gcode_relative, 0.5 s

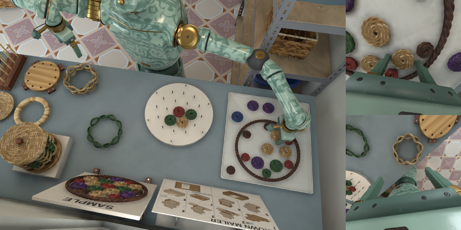R 397 -209 281, 1 0 -100, -33 -94 0, 110. L 336 770 20, 0 0 -100, -95 -31 0, 69. Base. Camera 872 471 1140, -37 -16 -92, -38 93 -1

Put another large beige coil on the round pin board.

T2 G91 G1 X0.1 Y0.2 Z-0.8 A0.0 B0.0 C0.0 S48.5
